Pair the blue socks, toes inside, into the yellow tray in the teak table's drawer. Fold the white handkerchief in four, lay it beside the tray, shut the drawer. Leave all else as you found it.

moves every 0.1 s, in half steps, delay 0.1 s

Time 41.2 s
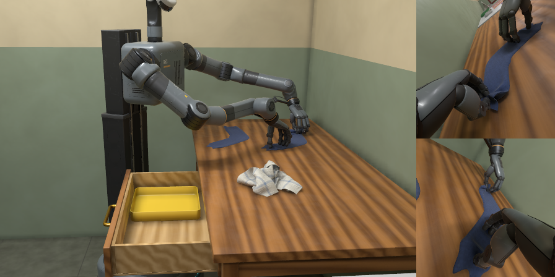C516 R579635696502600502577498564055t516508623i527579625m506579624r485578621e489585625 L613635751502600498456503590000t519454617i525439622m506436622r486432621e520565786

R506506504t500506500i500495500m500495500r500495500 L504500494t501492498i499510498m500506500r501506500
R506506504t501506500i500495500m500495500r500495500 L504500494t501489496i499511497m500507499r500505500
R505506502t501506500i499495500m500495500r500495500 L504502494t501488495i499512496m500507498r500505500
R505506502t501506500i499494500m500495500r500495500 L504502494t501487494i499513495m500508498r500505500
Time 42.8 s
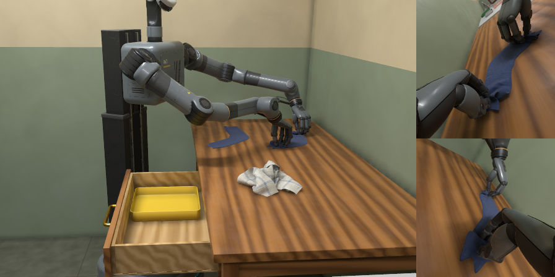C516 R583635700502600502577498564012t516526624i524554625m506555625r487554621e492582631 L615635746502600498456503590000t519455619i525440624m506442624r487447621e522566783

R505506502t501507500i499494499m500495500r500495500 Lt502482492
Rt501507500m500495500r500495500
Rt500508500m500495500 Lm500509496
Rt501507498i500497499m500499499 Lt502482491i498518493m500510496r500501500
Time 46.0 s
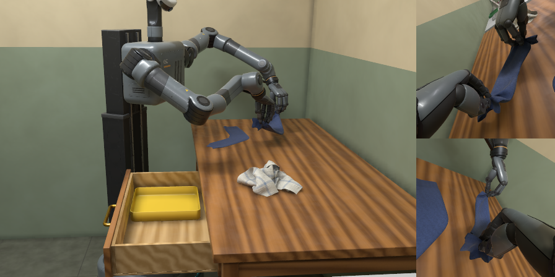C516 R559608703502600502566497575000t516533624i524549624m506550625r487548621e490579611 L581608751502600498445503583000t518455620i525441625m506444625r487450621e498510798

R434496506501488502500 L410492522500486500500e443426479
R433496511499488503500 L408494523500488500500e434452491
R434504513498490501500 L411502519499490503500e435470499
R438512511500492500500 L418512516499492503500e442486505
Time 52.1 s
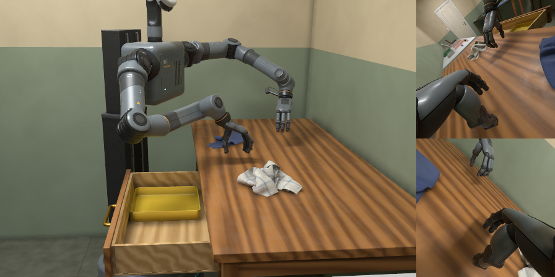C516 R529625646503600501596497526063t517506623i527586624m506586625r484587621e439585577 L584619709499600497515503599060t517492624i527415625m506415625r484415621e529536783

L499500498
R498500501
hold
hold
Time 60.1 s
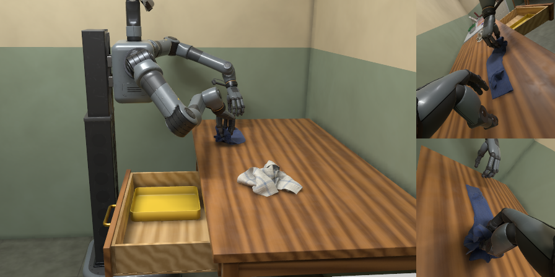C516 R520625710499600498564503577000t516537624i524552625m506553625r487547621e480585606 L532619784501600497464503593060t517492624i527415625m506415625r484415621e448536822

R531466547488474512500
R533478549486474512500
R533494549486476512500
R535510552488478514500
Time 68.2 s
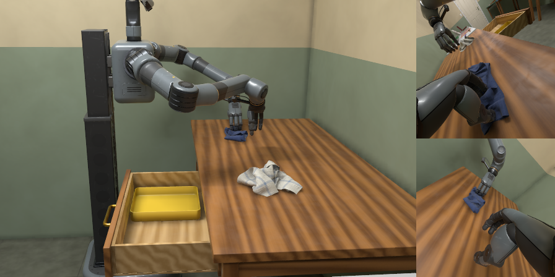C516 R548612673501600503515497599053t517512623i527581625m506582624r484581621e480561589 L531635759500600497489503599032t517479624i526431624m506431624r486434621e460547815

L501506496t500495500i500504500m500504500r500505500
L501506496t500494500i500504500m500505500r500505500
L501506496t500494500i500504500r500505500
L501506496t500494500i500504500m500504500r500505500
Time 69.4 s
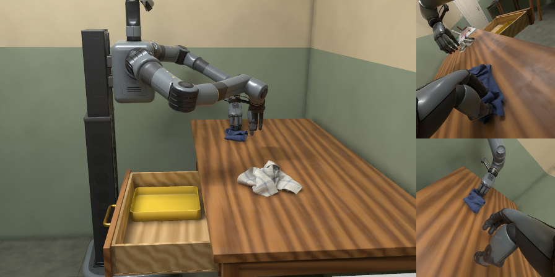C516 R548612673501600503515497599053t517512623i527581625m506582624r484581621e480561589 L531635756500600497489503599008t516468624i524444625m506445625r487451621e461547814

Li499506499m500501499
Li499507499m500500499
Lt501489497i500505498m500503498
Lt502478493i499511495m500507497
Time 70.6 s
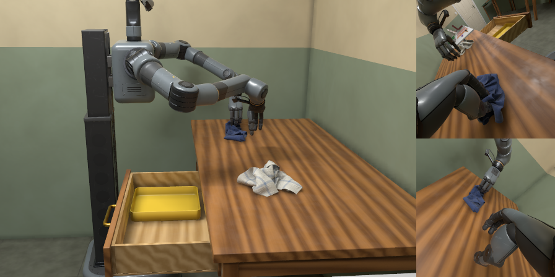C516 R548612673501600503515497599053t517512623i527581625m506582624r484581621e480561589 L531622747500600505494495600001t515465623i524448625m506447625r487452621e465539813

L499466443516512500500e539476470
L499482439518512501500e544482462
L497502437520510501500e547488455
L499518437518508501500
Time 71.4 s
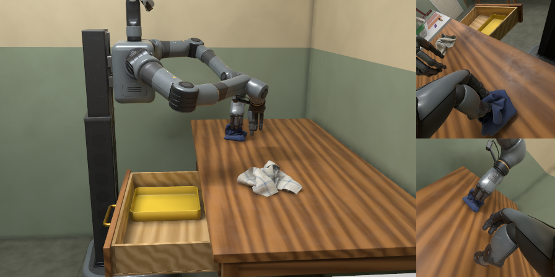C516 R548612673501600503515497599053t517512623i527581625m506582624r484581621e480561589 L531625724500595530506470595001t515465623i524448625m506447625r487452621e482537794

L498520490504500499500
L500504498
hold
L500500500
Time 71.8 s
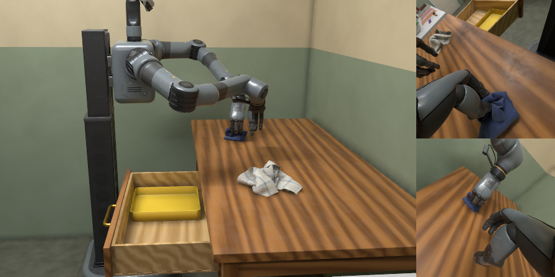C516 R548612673501600503515497599053t517512623i527581625m506582624r484581621e480561589 L531627723500595532506468595000t515465623i524448625m506447625r487452621e484538792

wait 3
L500502502
L500502500
hold
hold
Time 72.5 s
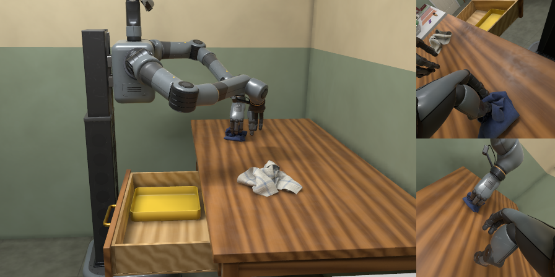C516 R548612673500600503515497599053t517512623i527581625m506582624r484581621e480561589 L531628723500595532506468595000t515465623i524448625m506447625r487452621e484539792

hold
L496500489
L491502476
L490502472
L492502474
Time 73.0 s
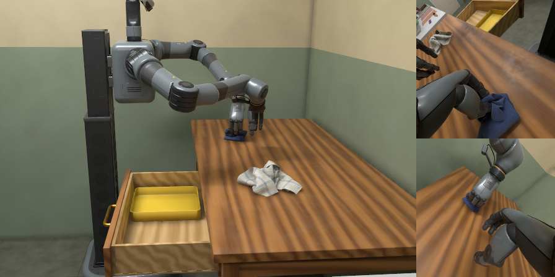C516 R548612673500600503515497599053t517512623i527581625m506582624r484581621e480561589 L530628720500595532506468595000t515465623i524448625m506447625r487452621e485539791

hold
hold
hold
hold
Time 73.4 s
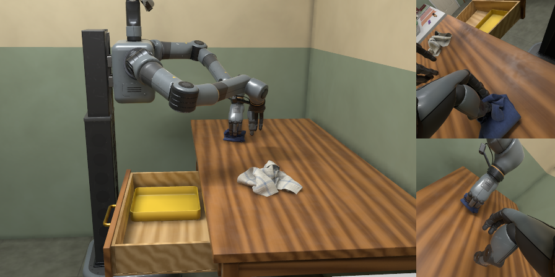C516 R548612673500600503515497599053t517512623i527581625m506582624r484581621e480561589 L529628717500595532506468595000t515465623i524448625m506447625r487452621e485539790

hold
hold
hold
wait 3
R500498498 L499500496t505474489i499514494m500507496r500497500
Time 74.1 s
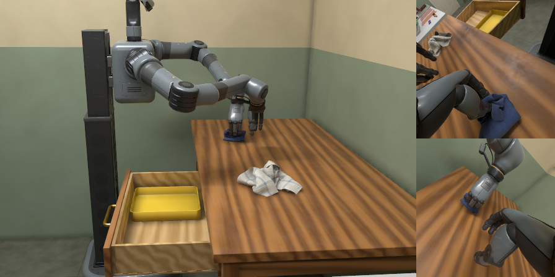C516 R548612673500600503515497599053t517512623i527581625m506582624r484581621e480561589 L529628717500595532506468595000t515465623i524448625m506447625r487452621e485539790

R501498496 L499500494498500500500t503492497i500498499m500494499r499489501e503494496
R501496492 L499500492496500499500t502512500i502479501m500483499r498479501
R500494488 L499500492494500501500t501518501m500479500r498478500
R500490484 L500498490494500501500t501522501i502482499m500482499
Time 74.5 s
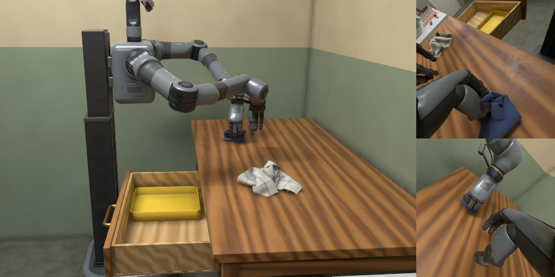C516 R548611671501600503515497599053t517512623i527581625m506582624r484581621e479561589 L529628715500596529506471595022t517471623i525433626m506433625r486434622e485539789

R501490482 L500500490494500501500i501490499m500490500r499491499
R501490482 L498500488492500501500t500505500r499494500
R501492482 L498498488492500499500t499500500i500498500
R502494484 L500498488490500499500r500498500
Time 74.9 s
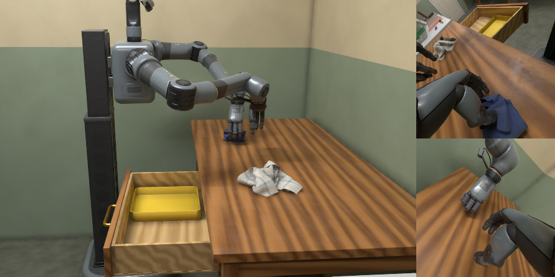C516 R548609667501600503515497599053t517512623i527581625m506582624r484581621e477559587 L529628713500597524506476597044t517484624i526424625m506424624r485424621e485540790

R502494488 L498498484488500500500t500498500
R501496494 L497498479486500502500
R500498498 L497498477484500502500
L499494480482500499500
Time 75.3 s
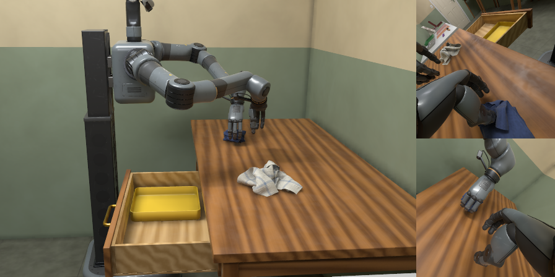C516 R549608666501600503515497599053t517512623i527581625m506582624r484581621e477559586 L529628709500599515506485599043t517483624i526424625m506424625r485424621e485542791

L499486482482500499500
L498468486486500500500
L497452493488498500500
L500444512490496500500e481478530
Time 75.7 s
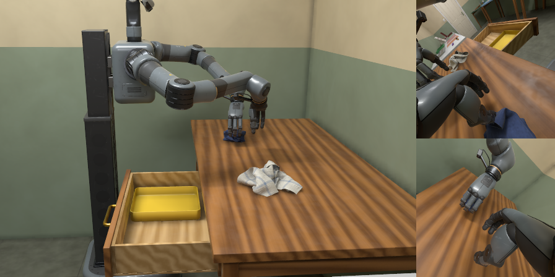C516 R549608666500600503515497599053t517512623i527581625m506582624r484581621e477558586 L528621705500600502506498600042t517482624i526424625m506424625r485424621e482544794

L501446535492490501500e474474537
L505460563494482501500e460472553
L505478590496478501500e449476559
L504486606500474500500
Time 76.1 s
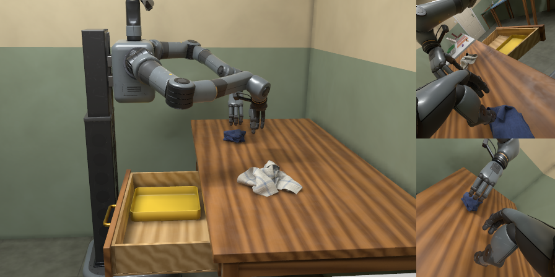C516 R549609666500600503515497599053t517512623i527581625m506582624r484581621e477558587 L529612718500600497493503600042t517482624i526424625m506423625r485424621e473538805

R500498500 L505488612500470500500
L505490612500470500500
L506490610500470500500e435476541
L504492604500466502500
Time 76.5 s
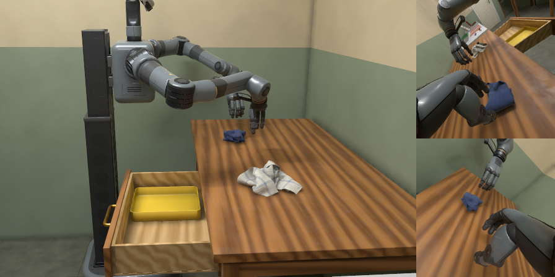C516 R549608666501600503515497599053t517512623i527581625m506582624r484581621e477558586 L530609742501600497471503595042t517482624i526424625m506423625r485424621e458533817

L505496598502462502500
L504498594502458500500
L502500591500454500500
L503502587500454500500
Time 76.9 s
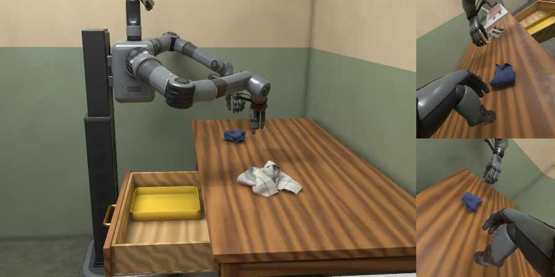C516 R549608666500600503515497599053t517512623i527581625m506582624r484581621e477558587 L531609764502600497442503581042t517482624i526424625m506423625r485424621e444529822

L503502585502454500500
L503502585502452500500
L502502581500454500500
L502500551500472500500
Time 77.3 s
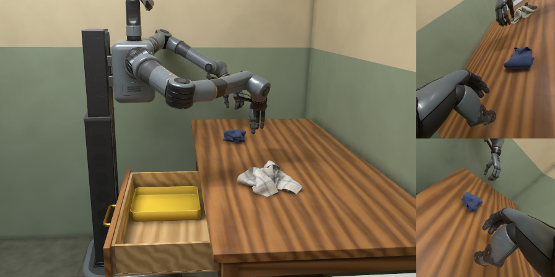C516 R549608666500600503515497599053t517512623i527581625m506582624r484581621e477558587 L531609783502600498417503555042t517482624i526424625m506423625r485424621e434526824

L500500516500490500500
hold
R500500498 L501500496
hold
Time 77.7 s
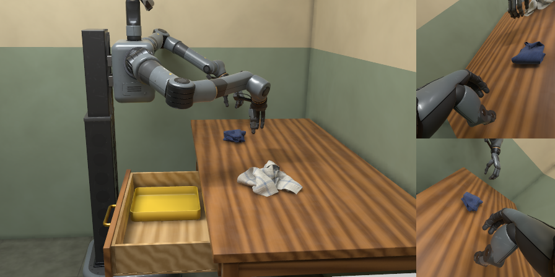C516 R549608666500600503515497599053t517512623i527581625m506582624r484581621e477558586 L531609784502600498414503552042t517482624i526424625m506423625r485424621e433526825

L500500500
hold
R500500502
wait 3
Rt500499500i500503500
Rt499487501i502516498m500509500r500504500
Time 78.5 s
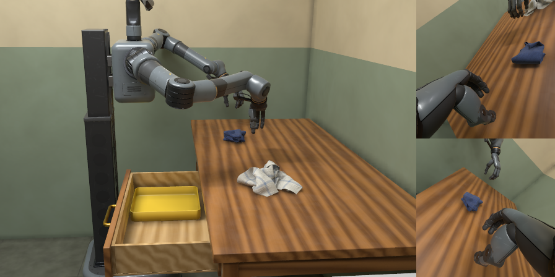C516 R549608666501600503515497599053t517512623i527581625m506582624r484581621e477558587 L531609784502600498414503552042t517482624i526424625m506423625r485424621e433526825

Rt499472497i503533492m500523497r498517498
Rt500461489i504541484m500540488r497531493
Rt501464483i503530486m500539485r496540486
Rt501476485i502519488m500525488
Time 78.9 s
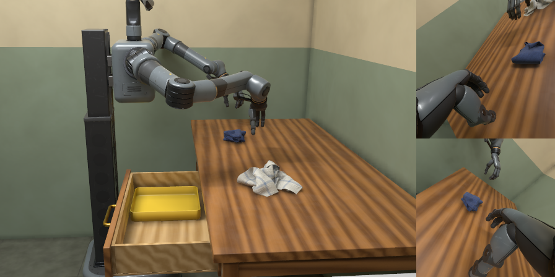C516 R549608666501600503515497599096t517476616i531622612m506618616r482610615e477558587 L531609784502600498414503552042t517482624i526424625m506423625r485424621e433526825

Rm500513491r498517491
Rm500505496r499509494
Rm500503498
Rt500497497
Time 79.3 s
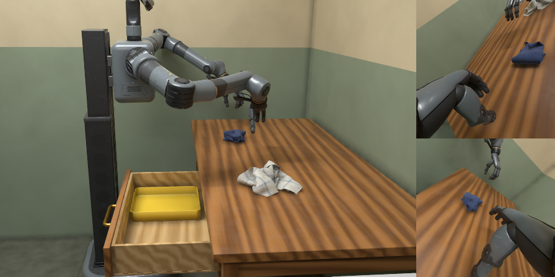C516 R549608666501600503515497599096t517465608i532630606m506630608r480628606e477558587 L531609784502600498414503552042t517482624i526424625m506423625r485424621e433526825

R493502517500498500500
R482510550498498500500
R474516577
R470518589
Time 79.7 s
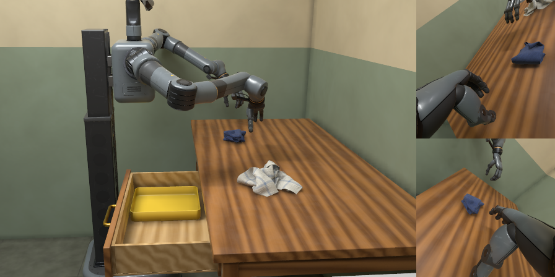C516 R546610673500600502514498599096t517463606i532630606m506631608r480630604e478559588 L531609784502600498414503552042t517482624i526424625m506423625r485424621e433526825

R470516591500498500500
R471516587
R471516585498500500500
R471518585
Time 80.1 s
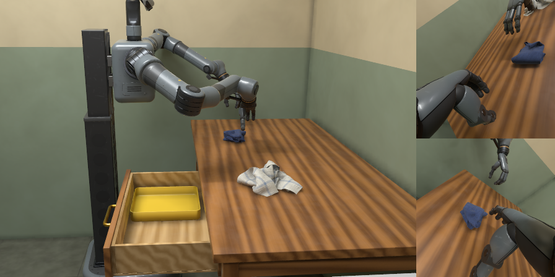C516 R539614695500600501514499599096t517463606i532630606m506631608r480630604e486567598 L531609784502600498414503552042t517482624i526424625m506423625r485424621e433526825

R471516587500498500500
R470518589500498500500
R470518589
R471516587
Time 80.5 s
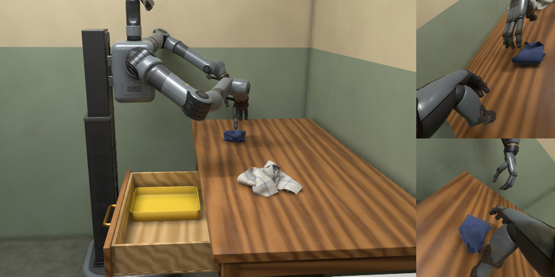C516 R532618715499600500513500599096t517463606i532630606m506631608r480630604e492574610 L531609785502600498414503552042t517482624i526424625m506423625r485424621e433526825

R476512567500498498500
R487506532
R497502506500500500500
hold
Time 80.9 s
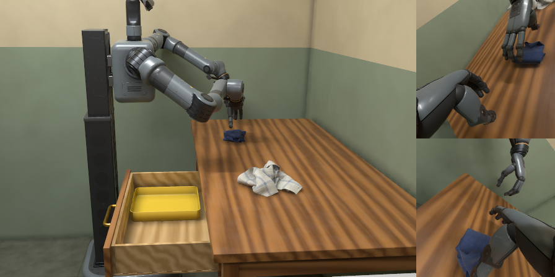C516 R529620724500600500512500599096t517463606i532630606m506631608r480630604e494577617 L531609785502600498414503552042t517482624i526424625m506423625r485424621e433526825

L500500498
hold
R500502500r500499501
R498522500t500501501i500499501m500499501e499504496
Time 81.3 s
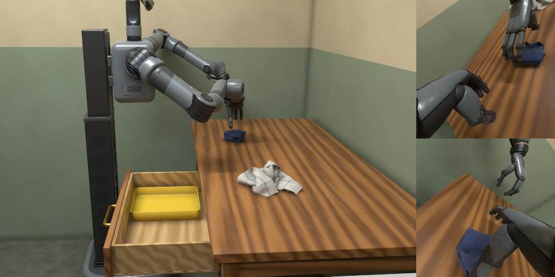C516 R529620724500600500512500599096t517463606i532630606m506631608r480630604e494577617 L531609784502600498414503552042t517482624i526424625m506423625r485424621e433526825

R496546497 Le500492498
R497554495 L500498500
R496550497
R498546498
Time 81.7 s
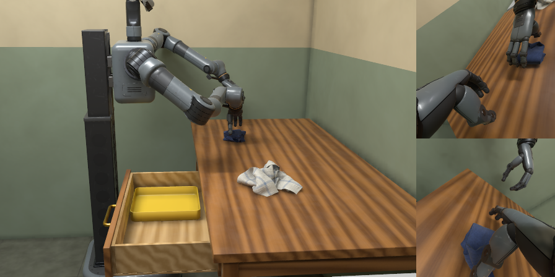C516 R528631723500600500512500599096t517464607i532629607m506630608r480629605e492580617 L532609784502600498415503552042t517482624i526424625m506423625r485424621e434525824

R500540500
R500526500
hold
hold
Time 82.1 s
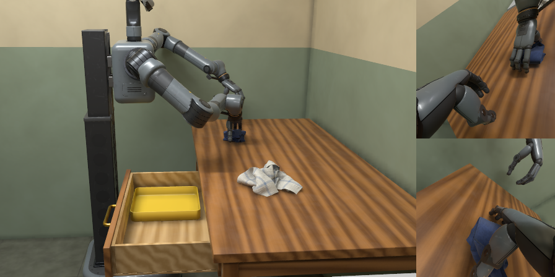C516 R528636723500600500512500599096t517464607i532629607m506630608r480629605e491582618 L531609785502600498414503552042t517482624i526424625m506423625r485424621e434525824

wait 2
Rt500501500i500498502m500498502r500498502
Rt500505505i499492507m500492507r501492507
Rt500510509i499488510m500488510r501488510
Rt500511508i499487509m500487509r501488509
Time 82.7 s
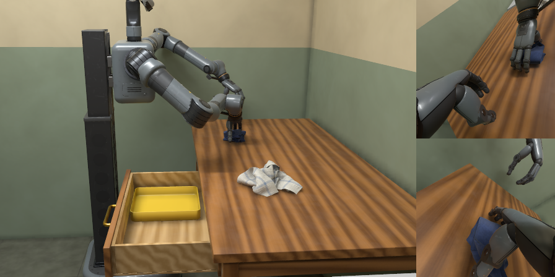C516 R528636723500600500512500599096t517468612i531623613m506624614r480623611e491582618 L531609785502600498414503552042t517482624i526424625m506423625r485424621e434525824

Rt500512506i498486508m500487508r501487508
Rt500510505i499487508m500487507r501487507
Ri499490506m500488506r501488505
R498504498i499491504m500487504r501489503
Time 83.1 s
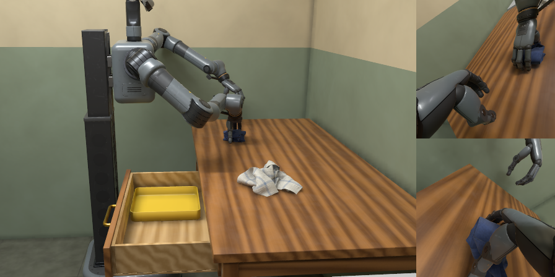C516 R528636723500600501512499599096t518481619i529607623m506613623r482607620e491582618 L531609785502600498414503552042t517482624i526424625m506423625r485424621e434525824

Rt499502501i499489502m500486502r501489501
Rt499503501i499491501m500486501r501488500
Rt499506502i499489500r501489500
Rt500510503i499488500m500489501r501489500
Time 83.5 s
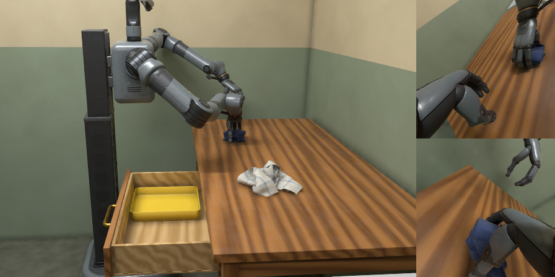C516 R528635723500600501512499599096t517484621i528597625m506604623r483595621e491582617 L531609785502600498414503552042t517482624i526424625m506423625r485424621e434525824

Rt500512503i499488500m500486501r501488500
Rt500511502i499487500m500486501r501489500
Rt500513501i499488500m500487501r500495500 L502500498
Rt500512500i499495500m500487501r500495500
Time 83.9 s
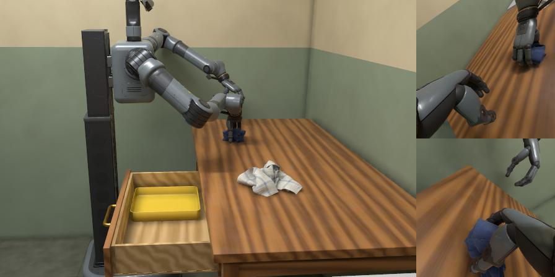C516 R528635724500600502512498599076t517497624i527585625m506593624r484582621e491582617 L531609785502600498414503552042t517482624i526424625m506423625r485424621e434525824

Rt500511500i500495500m500488500
Rt500510500i500496500m500488500
Rt500511500m500495500
Rm500495500
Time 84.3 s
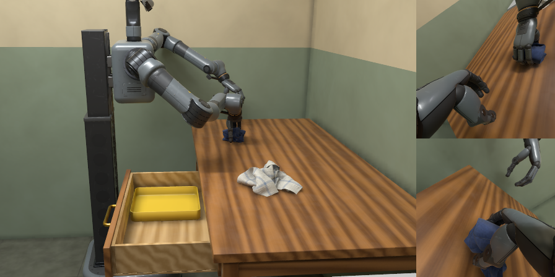C516 R528635723500600501512499599057t517507624i527581625m506581624r485579621e491582617 L531609784502600498414503552042t517482624i526424625m506423625r485424621e434525824

Rt501509500i499493500r500496500 L500500502
Rt501520497i499486498m500493499r500495500
Rt502531493i498479496m500490498r501494500
Rt502527494m500490498r501494500
